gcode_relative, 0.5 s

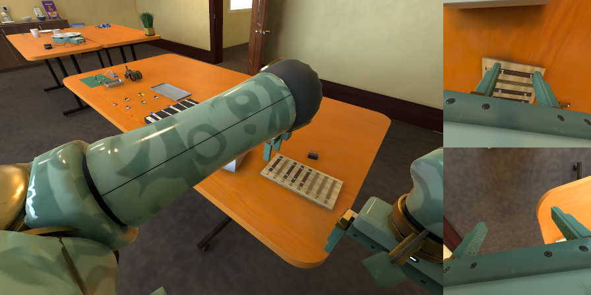R 438 -2 887, 0 -1 -100, 0 100 -1, 110. L 659 330 794, 1 0 -100, 99 14 1, 55. Camera 197 64 1225, 52 58 -63, 75 -66 0

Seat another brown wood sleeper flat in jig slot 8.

T2 G91 G1 X-26.7 Y51.0 Z42.2 A3.1 B0.9 C-27.4 S11.3
